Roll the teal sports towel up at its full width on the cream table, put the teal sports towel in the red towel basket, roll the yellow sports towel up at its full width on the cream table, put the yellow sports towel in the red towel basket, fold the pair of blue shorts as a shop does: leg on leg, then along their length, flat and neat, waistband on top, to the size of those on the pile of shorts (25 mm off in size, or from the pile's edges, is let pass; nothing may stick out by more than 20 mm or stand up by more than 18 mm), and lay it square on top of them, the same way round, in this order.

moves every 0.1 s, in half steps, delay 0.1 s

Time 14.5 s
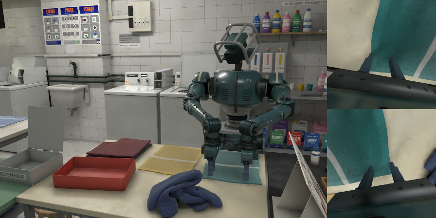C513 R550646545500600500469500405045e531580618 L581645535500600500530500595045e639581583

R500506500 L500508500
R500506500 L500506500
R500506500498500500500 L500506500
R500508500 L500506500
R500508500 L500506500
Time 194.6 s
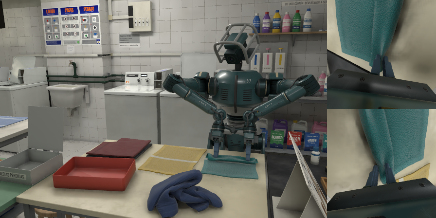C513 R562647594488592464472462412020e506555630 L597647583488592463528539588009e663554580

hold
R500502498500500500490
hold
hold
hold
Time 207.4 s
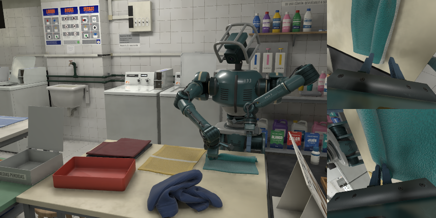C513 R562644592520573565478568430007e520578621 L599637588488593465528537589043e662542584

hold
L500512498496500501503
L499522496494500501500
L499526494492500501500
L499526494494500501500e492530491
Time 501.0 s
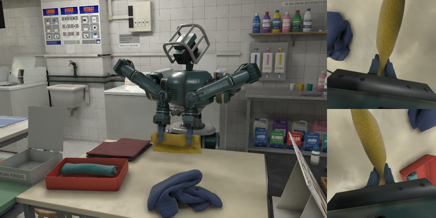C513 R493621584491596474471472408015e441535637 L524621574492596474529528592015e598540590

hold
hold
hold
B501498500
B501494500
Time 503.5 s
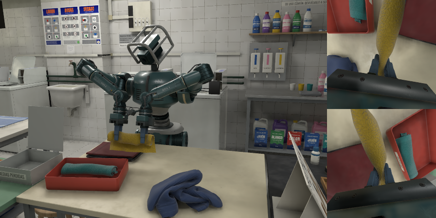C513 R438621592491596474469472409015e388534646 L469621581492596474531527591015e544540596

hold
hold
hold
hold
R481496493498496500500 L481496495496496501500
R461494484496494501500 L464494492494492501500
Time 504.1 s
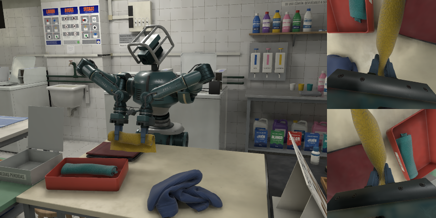C513 R438621592491596474469472409015e388534646 L469621581492596474531527591015e544540596

R450492480494492501500 L454492489494492501500
R452494482494492501500 L454492489494492501500
R454492481494492503500 L455492487494490503500
R452492482494492503500 L454490489494490503500
R452492480494490501500 L454490489494492501500
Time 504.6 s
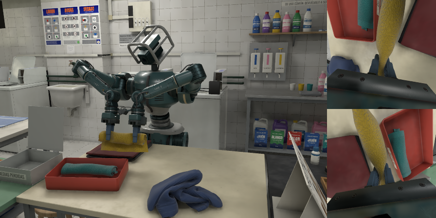C513 R427620587492595470475469408015e380535650 L459619579493595470525531592015e533540595

R450492480494490501500e475504522 L456492489494492501500e452496504
R450492480494492501500e477502520 L456492489494490503500e453496508
R454490481494492503500 L456492489494490503500
R454492481494492503500 L456492489494490501500
R452494482494490501500 L456492489494490501500
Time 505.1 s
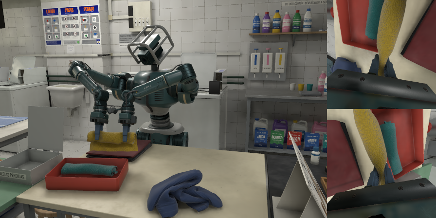C513 R415617582494594465483465408015e374537656 L447617576494594465517535592015e521540596

R452492482494490501500 L456490489494490503500
R452490480494490501500 L456492489494492503500
R452492480494492503500 L456492489494492501500
R454494479494492503500 L459494485494492501500
R469496471494494501500e500504498 L473496472494494501500
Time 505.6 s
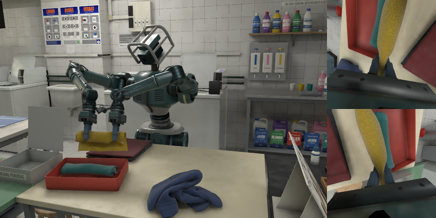C513 R403615576496592461491461409015e368540660 L435615573496592461510539591015e509542598

R485498460494498501500e511506482 L489498459494496501500
R494500452e518510473 L498502452494498501500
R496502452496500501500e517514471 L500502449494500501500
R494502452494500501500 L498502450494500501500
R494500452 L500502449494498501500
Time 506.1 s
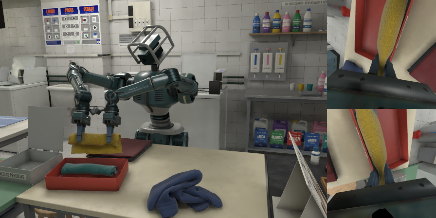C513 R399615566497591458493458410015e370543656 L431615564496590457508543590015e504546599

R494502452494500503500 L500504451494498501500e490510502
R494502450494500501500 L500502449494500499500
R492502453494500501500 L500500449494500499500
R494500452494500501500 L500502449
R494500452 L500502449494500501500
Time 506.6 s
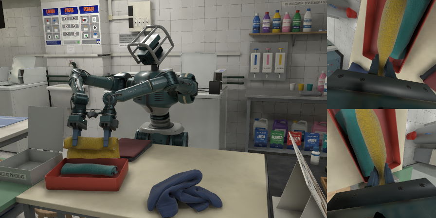C513 R398616554497589454493454412015e375548649 L429615551496589454508546588015e501550599

R492504453494500503500 L502504451
R493512457e530520471 L500512453494498499500
R491520459 L501522455
R492526463 L501528459
R492530463496500501500 L503530459496500501500
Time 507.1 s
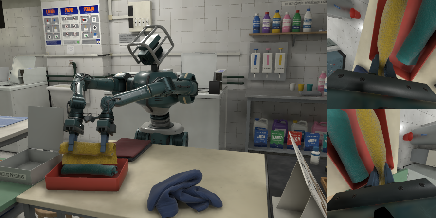C513 R397618542496587452493452413015e382554641 L428618540496587452507549587015e497557600

R491528461 L501530457
R492528463496502503500 L501528459
R492530477498502502500 L504530473
R494532491 L506532487
R494532499500500502500 L505534495500500498500
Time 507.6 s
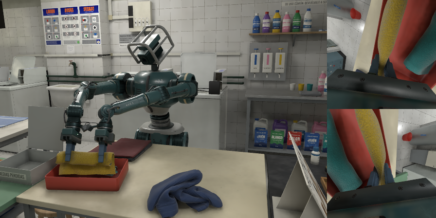C513 R396627533497587451493451413015e392566634 L427626531495587451507549587015e489569603

R494530501502500502500 L506532497
R494518499 L506520497
hold
R494500501 L505500495
hold
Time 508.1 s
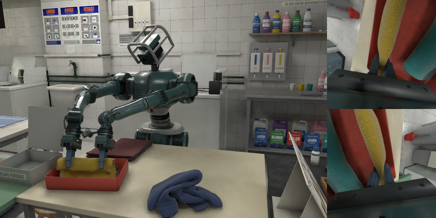C513 R397632533497588452493452413015e393569634 L427631531495587452508549587015e488572604

hold
hold
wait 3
R492502501500502502500 L505506495502498500500
R492508501502502502500 L505512495
R492512501504502501500 L508514497502498498500e461532533
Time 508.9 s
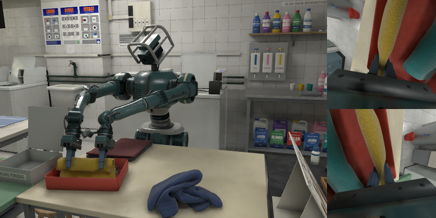C513 R396632533497588452493452413015e393569634 L427632531495588452507548587015e487573605

R492514503504502501500 L510512498502498498500e454534540
R493514509504502501500 L513524508506498497500e475524522
R492516515506502501500 L510518509504498497500e507508493
R493514519506500501500 L510518513508498499500e522496476
R493516519506500501500 L508516513508498499500e525494480
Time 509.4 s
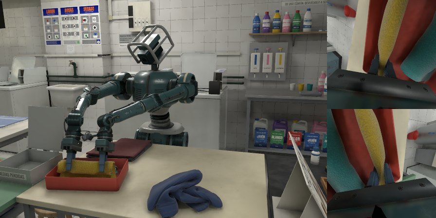C513 R396636535497590456492456411015e395571633 L428636533496590456507544589015e481578611

R493514519506502501500 L508514513506498499500e519494481
R495514519508502501500 L511516514506498497500e514496486
R495512519508502501500 L511514514508498499500e510498488
R495516519508500501500 L510518513508500499500e501506496
R492518513508500501500 L507520505508500499500e477524520
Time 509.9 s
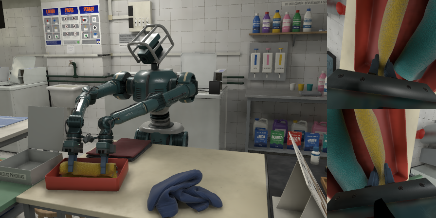C513 R397640540497592462492462408015e393571634 L428640537497593462507538592015e486577607

R493520505 L509520505e454538542
R492516503504502501500 L512516502504498497500e463528535
R492502501 Le479514520
hold
hold
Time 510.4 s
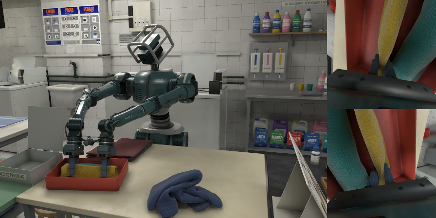C513 R397644541498594465492465407015e394574633 L428644539497594466507534594015e479582614

R489498498498500502506 L507498493496498499507
R489496496496500503510 L504498489496500499510e519490479
R489496496496502503507 L504496487493500497507e531484466
R495496495496502503509 L504496489494500499510e529482465
R495496495494500503500 L503496491494500499500e523486480
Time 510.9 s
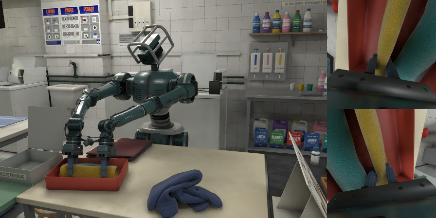C513 R396643540496593463492463408025e394573634 L428643537498593463507538592024e483580609

R495494495494500501514 L503494491494500499519
R499496494494500501500 L499496494494500501500
R501494492496500501509 L499494492494500501510
R501494492496500501500 L500494490
R501494492496500501508 L499494492496500501508
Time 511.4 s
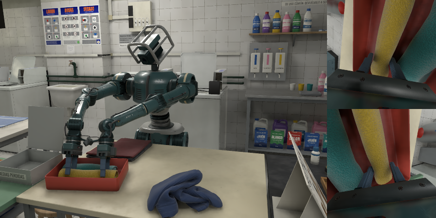C513 R395642538495591459492458409052e393573634 L429642535498591458507542590052e485578608

R499494492494500501500 L499494494496500501500
R501494492496500501503 L501492492494500501503
R501496494 L499496494
R501498496498500498503 L499498496498500500503
R500498498 L500498498
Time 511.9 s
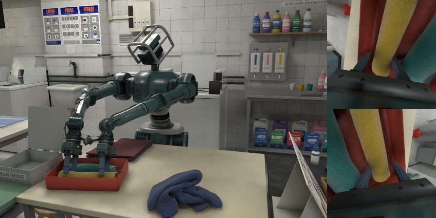C513 R395640536495590456493456411063e393572634 L429640533497589455507545589063e486577606

R498494500500500500500 L500494500
R501482506 L499484506
R502470514 L500472512
R501464518 L501462518
R501462520e474454516 L503460520
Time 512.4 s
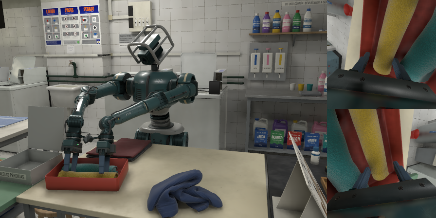C513 R395637537495589456493455411066e390569635 L429637534497589454507546589066e489573604

R503464520 L503462520
R503462520 L501464520
R503464520 L499464520
R501464520 L501464520
R502466522 L503466520502500500500
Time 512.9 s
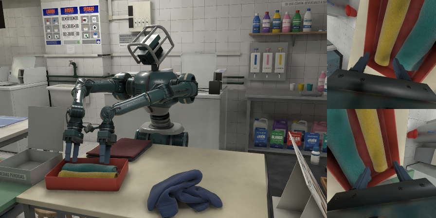C513 R396627543495589455493455411066e384559639 L429627540497589454507546589066e495563600

R502468524504500499500 L502468524504500499500e510466498
R504470526 L500470526506500499500
R504470526504500497500 L500470526
R502472526504500499500 L502472526504500499500
R502470526504500499500 L502470526504500499500
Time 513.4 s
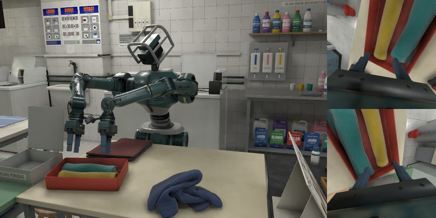C513 R396618550495590458492457410066e378551645 L430618546498590457507543590066e499554599

R504470526504498499500e491472518 L502468526504500499500
R502472524504500499500 L502472524504500499500
R503482516 L501482516
R501494506502500500500
hold
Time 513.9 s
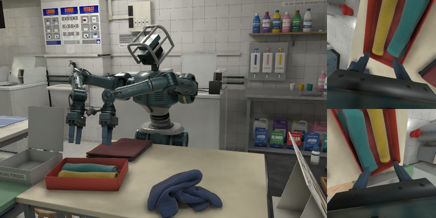C513 R397612555495591460492460409066e377546648 L430612552498591459507541591066e501550599

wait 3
R502500500
L502500500
R502500500
hold
hold
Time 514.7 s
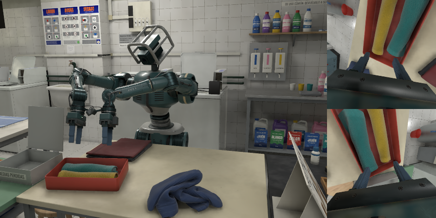C513 R397612555495592460493460409066e377546648 L430612552498591459507541591066e502550599

hold
B500501500
B500504500
B500508500
B500512500
B500515501
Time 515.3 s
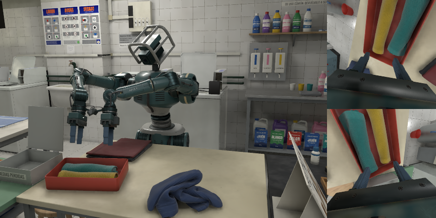C513 R399612554495592460493460409066e378546647 L432612551498591459507541591066e503550599

B500519501
B499523501
B499527501
B500529501
B500532501
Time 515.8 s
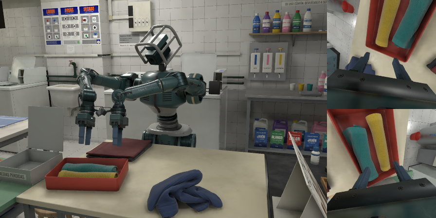C513 R410612551496592460493460409066e388546644 L444612548498591459507541591066e513550595

B500534501
B499536501
B499538501
B499539501
B500540501
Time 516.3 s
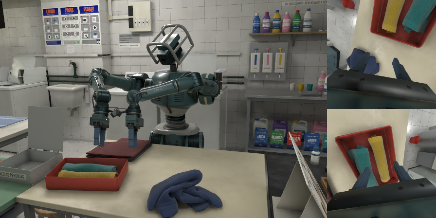C513 R428612545496592460493460409066e406546638 L462612542498591459507541591066e531550590

B500540501
B500541501
B499540501
B499539501
B499537501
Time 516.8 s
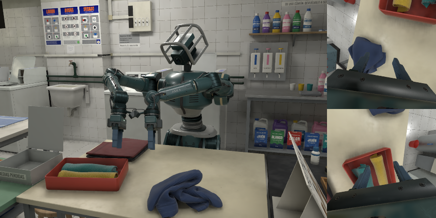C513 R449612538496592460494460409066e426546631 L483612535498591459506541591066e551550583

B500536501
B500533501
B500531501
B499528501
B499526501
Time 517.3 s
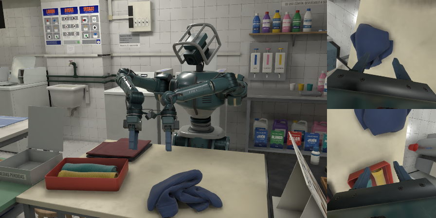C513 R466612532496592460494460409066e444546625 L500612529499591459506541591066e569550578

B500522501
B500518501
B500515501
B500511500
B500507500
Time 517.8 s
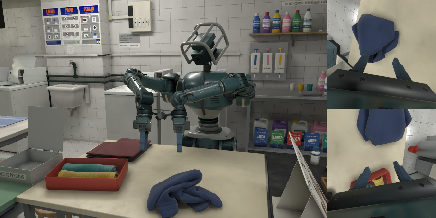C513 R476612529496592460494460409066e454546622 L510612526499591459506541591066e580550575

hold
hold
hold
L529504493500504500500
L558506484502510500500
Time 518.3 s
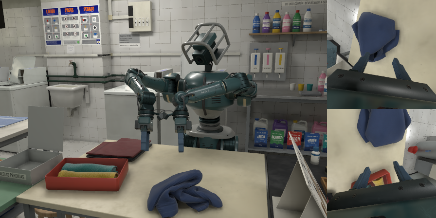C513 R477612529496592460494460409066e456546621 L511612526499591459506541591066e581550574

L573506478502512502500
L572508480502512502500
L570508482502512500500e571492486
L572508482502512500500e569492491
L572508482502510500500e568496493
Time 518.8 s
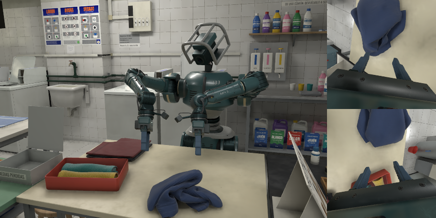C513 R477612528496592460494460409066e456546621 L530614521494592461516539591066e600548569

L572508480502510500500e568502495
L570508480502512500500e567502499
L570508482502512500500
L572508482502512500500
L566508483502510500500
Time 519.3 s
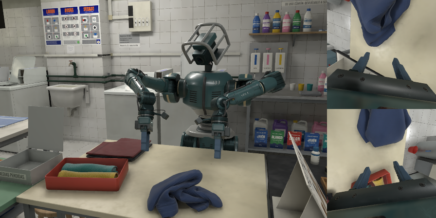C513 R477612528496592460494460409066e456546621 L550616515490592463526538589066e621548569

L543506489502506500500
hold
hold
hold
R510514496503494504497 L486510500503512495497
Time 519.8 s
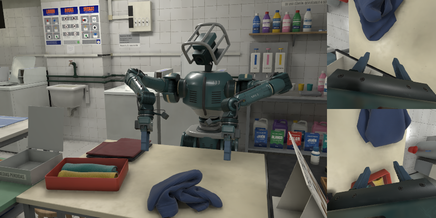C513 R477612528496592460494460409066e456546621 L555617514489593464528537588066e626550569

R517528491503486508495 L472522503505524491500
R520536489506482509500 L464528504506530489497
R520534489506484509497 L466528504506530489493
R520532489504484512500 L468526501506530489500
R520534489504484512500 L468526501506530489497e457516495
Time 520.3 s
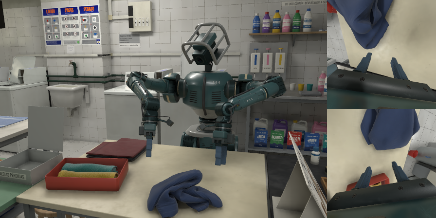C513 R482619526495593463508464407058e460550617 L548622514489595471550530581056e619553567

R518534489504484510500 L466526504506530489500e455514497
R520534489506484509495 L466526504504530489497
R518532489506484509500 L466526504504530489500
R520534489506482509497 L466526504507530491496
R519534491504482510500 L466526504506530489500
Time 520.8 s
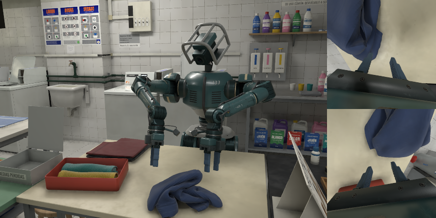C513 R487628523491594466525469408050e466556611 L539629515492597479573520566046e607558566

R519532491504484510500 L468524503506528489500
R513518494 L480516503503518493500
L494506499
hold
R500500500500500500500
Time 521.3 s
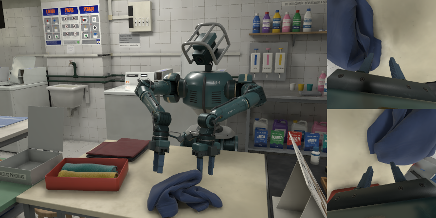C513 R490633522490594467534472410050e471560608 L534633516495598483583514554046e598564567

hold
R500500500
hold
hold
L502500498
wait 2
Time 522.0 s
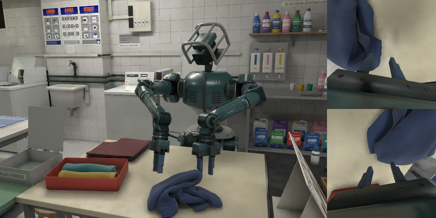C513 R490633522490594467534473410050e471560608 L534633515495598483583514554046e598564567

hold
R499508496500498502500 L494508501502500498497
R501516494502496502497e515506493 L488518502503500493493
R503522491e517514491 L484524503503500493500
R503520491502496500500e514520489 L486524502503500493496
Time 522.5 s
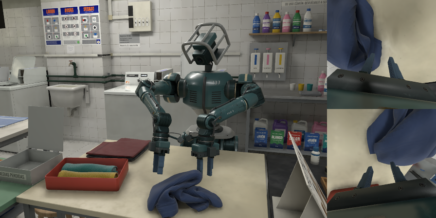C513 R490635521490594468536473410050e472561608 L533635515497599484583511554039e595565568

R501520494504496499500e513520494 L488522500501500494500
R501518494 L486522500501500492496
R501520494502498502500 L486522500503500491500
R501520492502496502500 L486522502503500493500
R501520492 L492520501
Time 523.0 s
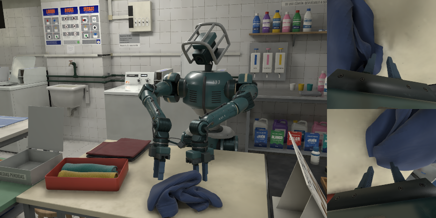C513 R491640519490595470538476411047e477567605 L529641516504599487584504554031e582572572

R501518494 L500520498
R499518494 L502520498
R497520494 L501520496
R497520494 L500520498
R497518494 L502518498
